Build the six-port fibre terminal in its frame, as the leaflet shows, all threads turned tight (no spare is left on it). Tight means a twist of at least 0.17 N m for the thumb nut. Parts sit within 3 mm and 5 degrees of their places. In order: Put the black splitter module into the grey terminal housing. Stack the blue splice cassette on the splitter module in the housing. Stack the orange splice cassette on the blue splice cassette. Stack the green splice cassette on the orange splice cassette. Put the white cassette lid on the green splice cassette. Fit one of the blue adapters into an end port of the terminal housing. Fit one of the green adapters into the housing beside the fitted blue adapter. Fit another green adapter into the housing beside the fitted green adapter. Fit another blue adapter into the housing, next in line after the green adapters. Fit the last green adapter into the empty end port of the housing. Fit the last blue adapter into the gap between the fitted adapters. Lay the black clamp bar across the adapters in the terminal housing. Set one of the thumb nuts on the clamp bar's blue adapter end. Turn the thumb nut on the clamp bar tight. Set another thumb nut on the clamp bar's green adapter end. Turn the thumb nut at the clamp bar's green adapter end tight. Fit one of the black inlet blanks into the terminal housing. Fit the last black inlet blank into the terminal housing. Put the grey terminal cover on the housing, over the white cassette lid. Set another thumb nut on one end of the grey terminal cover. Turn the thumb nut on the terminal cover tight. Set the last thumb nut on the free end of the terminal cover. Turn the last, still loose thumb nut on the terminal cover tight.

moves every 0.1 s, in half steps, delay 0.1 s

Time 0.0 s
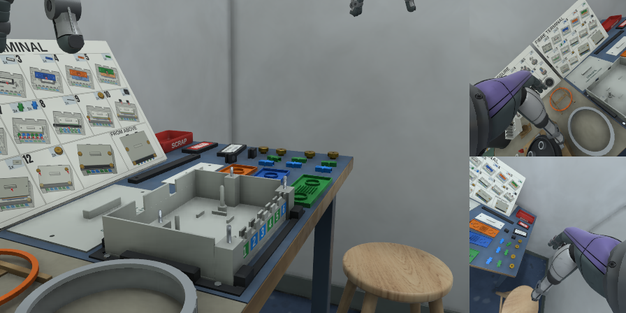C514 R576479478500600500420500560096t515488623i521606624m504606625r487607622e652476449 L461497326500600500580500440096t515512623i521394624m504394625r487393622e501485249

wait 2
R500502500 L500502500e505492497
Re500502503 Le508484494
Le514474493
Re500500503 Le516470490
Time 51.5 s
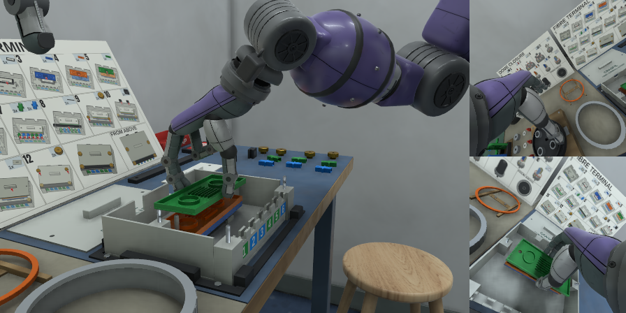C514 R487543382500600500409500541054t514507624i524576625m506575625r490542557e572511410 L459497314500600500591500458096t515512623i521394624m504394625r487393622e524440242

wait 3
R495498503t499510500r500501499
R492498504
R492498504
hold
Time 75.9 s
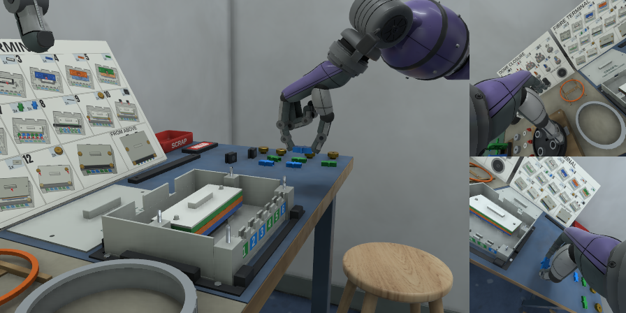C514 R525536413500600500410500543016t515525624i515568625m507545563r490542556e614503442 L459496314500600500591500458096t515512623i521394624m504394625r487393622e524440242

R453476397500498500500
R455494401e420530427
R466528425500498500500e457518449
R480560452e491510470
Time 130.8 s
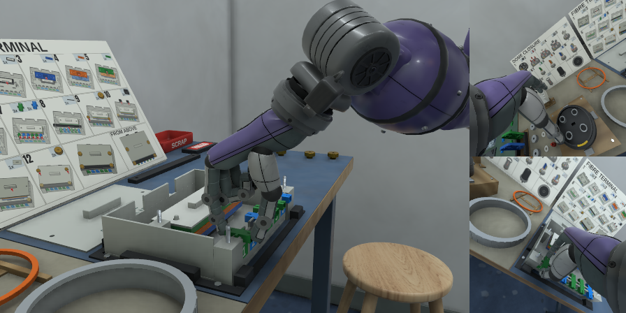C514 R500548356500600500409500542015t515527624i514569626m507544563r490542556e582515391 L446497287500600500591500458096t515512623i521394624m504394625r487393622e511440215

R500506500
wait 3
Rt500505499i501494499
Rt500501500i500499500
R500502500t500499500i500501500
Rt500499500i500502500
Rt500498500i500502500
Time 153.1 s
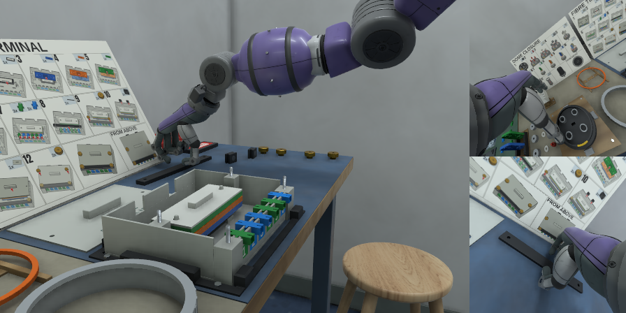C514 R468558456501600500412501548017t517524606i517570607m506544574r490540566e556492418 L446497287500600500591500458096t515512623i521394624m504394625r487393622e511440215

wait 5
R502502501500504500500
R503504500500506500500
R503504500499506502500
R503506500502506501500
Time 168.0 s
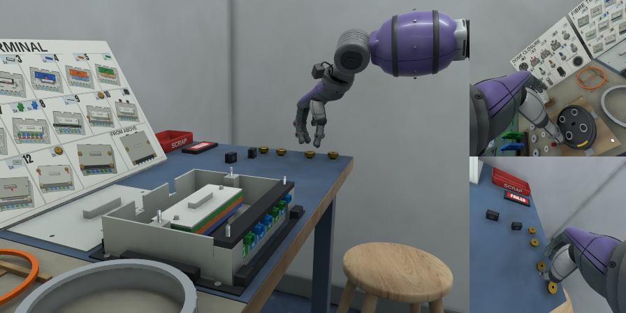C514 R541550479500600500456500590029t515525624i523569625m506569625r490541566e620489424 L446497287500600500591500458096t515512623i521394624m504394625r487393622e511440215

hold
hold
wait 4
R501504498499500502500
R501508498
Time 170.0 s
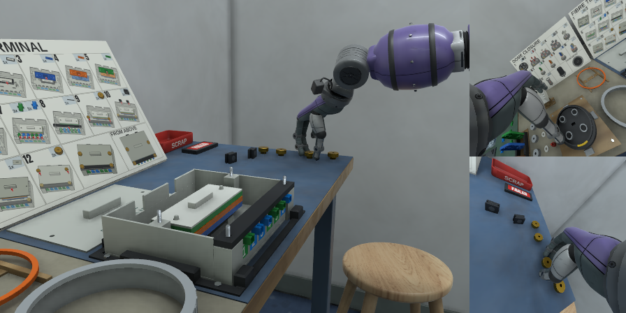C514 R541557478499600500456500590029t515525624i523569625m506569625r490541566e618492422 L446497287500600500591500458096t515512623i521394624m504394625r487393622e511440215

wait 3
Rt500504500i500496500m500495500
hold
Ri500496500m500495500
Rt500505500i500496500m500495500
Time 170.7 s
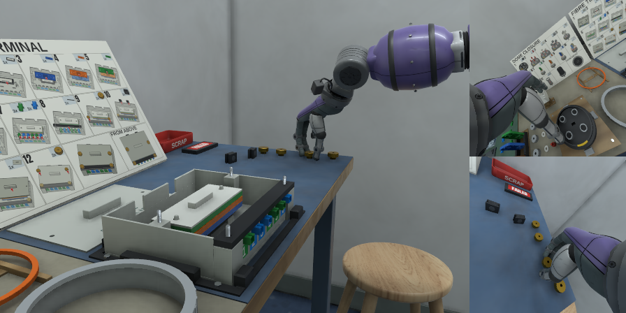C514 R541557478499600500456500590025t515526624i523566625m506566625r490541566e618492422 L446497287500600500591500458096t515512623i521394624m504394625r487393622e511440215

Ri500496500m500495500
Rt500505500i500496500m500495500
Rt500506500i500496500m500495500
Rt500502500i500495500m500500499
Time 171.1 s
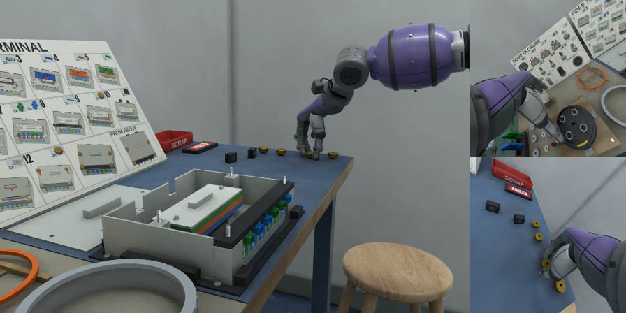C514 R541557478499600500456500590019t515527625i523562625m506560626r490541566e618492422 L446497287500600500591500458096t515512623i521394624m504394625r487393622e511440215

Ri500495500m500501499
Rt501508498i500499499m500497499
Rt501513497i499498499m500494499r500500498
Rt502517496i499496498m500493498r500500497
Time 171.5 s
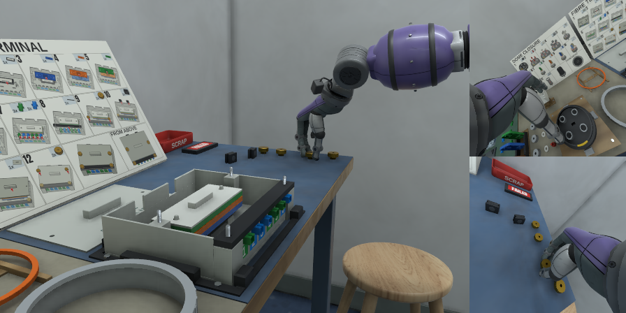C514 R541556478499600500456500590017t515527625i524559626m506560625r490541566e618492422 L446497287500600500591500458096t515512623i521394624m504394625r487393622e511440215

R500498500i499495498r500500497
R500484497t501515496i499494498r500500497e506488508
R496474492500492500500t501514496m499493497r500500497
R494472482500478500500r500500497
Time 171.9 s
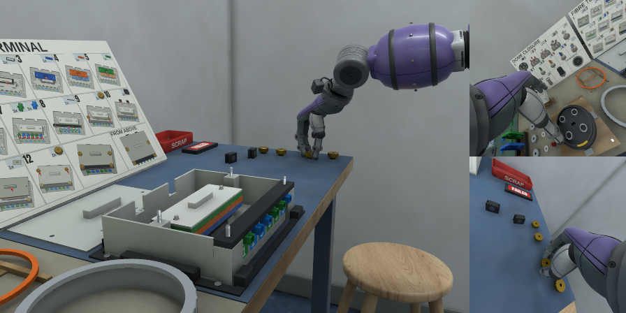C514 R541556478500600500456500590015t515529625i524560625m507559626r490541562e618491422 L446497287500600500591500458096t515512623i521394624m504394625r487393622e511440215

R493480474500468500500
R491482470500462500500r500501497
R489484466500460500500
R489486466500460500500
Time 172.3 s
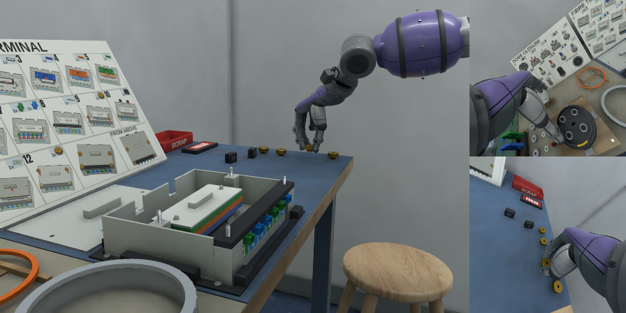C514 R540551474500600500439500579014t515530625i524560625m506559626r490541559e623485426 L446497287500600500591500458096t515512623i521394624m504394625r487393622e511440215

R489488466498460499500t500513497r500501498
R489488466498460499500
R489488466499460502500
R491488464499460502500
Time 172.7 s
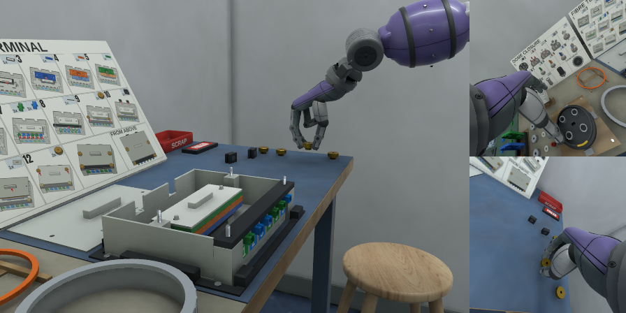C514 R538548466500600500419500559015t515530625i524560625m506559626r490543556e625476430 L446497287500600500591500458096t515512623i521394624m504394625r487393622e511440215

R491488464500460500500
R489490463500460500500
R488490464500460500500
R488490464497460500500
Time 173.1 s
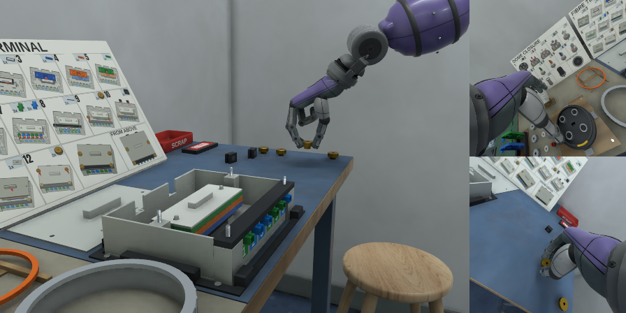C514 R536546459500600501406500534015t515530625i524560625m506559626r490543556e625467436 L446497287500600500591500458096t515512623i521394624m504394625r487393622e511440215

R488488464497460500500
R488488464500460500500
R489490463500460500500
R489490463500460500500
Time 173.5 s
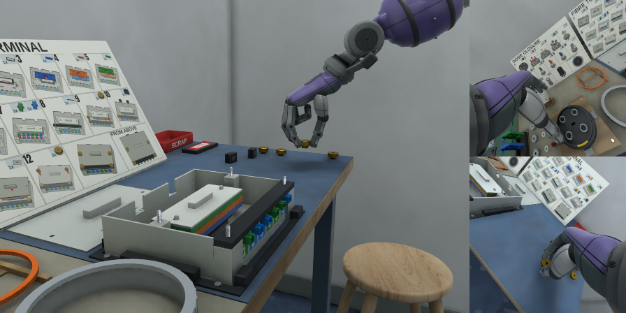C514 R533544452500600500400500506015t515530625i524560625m506559626r490543556e621459440 L446497287500600500591500458096t515512623i521394624m504394625r487393622e511440215

R489488463500460500500t499513496m500492496
R491490464498460499500
R489490466497460500500
R488490464499458502500
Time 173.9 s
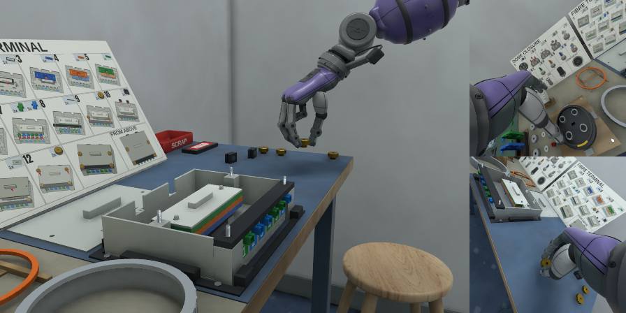C514 R531542444500600501402500478015t515529625i524559625m506558625r490543556e619461440 L446497287500600500591500458096t515512623i521394624m504394625r487393622e511440215

R489490463500458500500
R489490463500460500500
R489490463500460500500
R489490466500460500500
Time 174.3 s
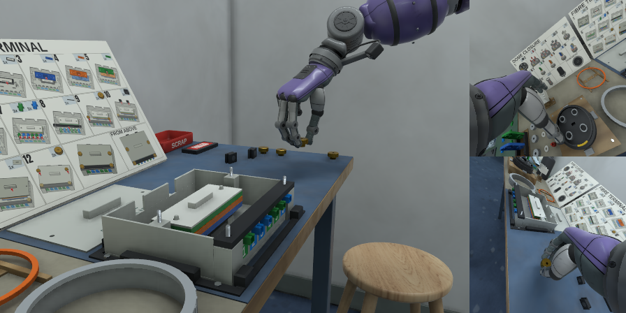C514 R529540436499600500413500451015t514529625i524559625m506558625r490543556e617466439 L446497287500600500591500458096t515512623i521394624m504394625r487393622e511440215

R489490466500460500500
R489490463498460499500
R489490463498460499500
R488490464500460500500
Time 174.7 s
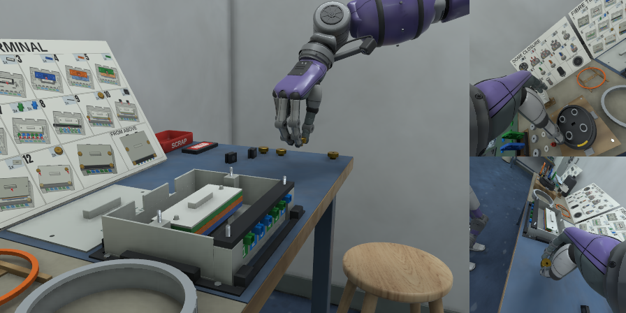C514 R527537429499600500430500428015t514529625i524559625m506558625r490543556e612472439 L446497287500600500591500458096t515512623i521394624m504394625r487393622e511440215

R488490464500460500500
R488490464500460500500
R491490464500460500500
R489488463500460500500
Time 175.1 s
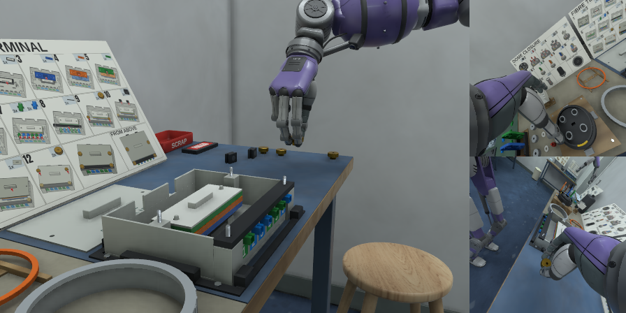C514 R525535422499600500453500412015t514529625i524559625m506558625r490543556e605477438 L446497287500600500591500458096t515512623i521394624m504394625r487393622e511440215

R489488463498460499500
R488490464500460497500
R488490464501460498500
R489492463500460500500
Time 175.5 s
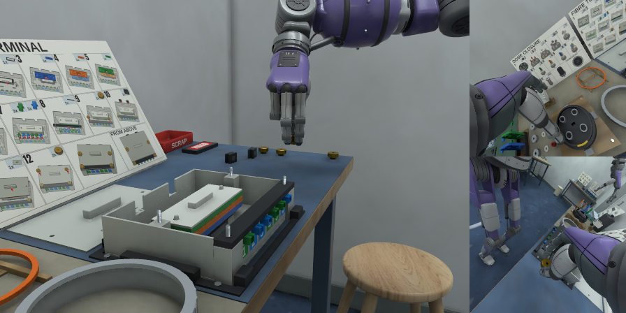C514 R523533414500600500480500402015t514529625i524559625m506558625r490543556e596481437 L446497287500600500591500458096t515512623i521394624m504394625r487393622e511440215

R489492463500460500500
R489492463500460500500
R489492463500460500500
R489496463500460500500
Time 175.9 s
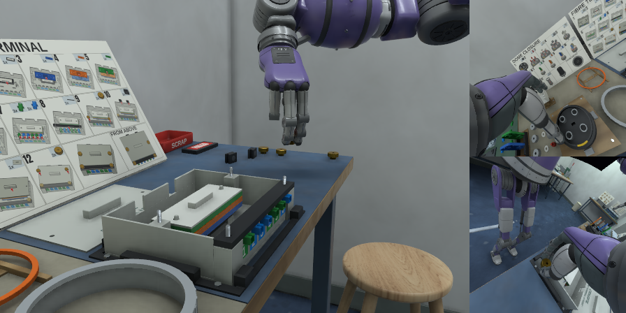C514 R520532407500600500509500400015t514529625i524559625m506558625r490543556e587484435 L446497287500600500591500458096t515512623i521394624m504394625r487393622e511440215

R488498461500460500500
R488502461500460500500
R489508466498462499500e453506485
R492520472500466500500e458498491
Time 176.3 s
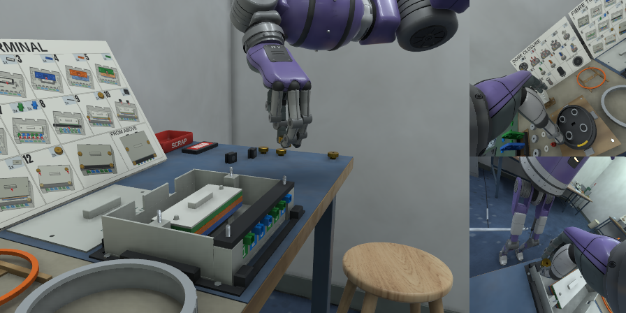C514 R518531399499600500537500407015t514529625i524559625m506558625r490543556e577486432 L446497287500600500591500458096t515512623i521394624m504394625r487393622e511440215

R494530479500474500500e468496495
R498538490
R500532497t501513497
R502520501500500500500
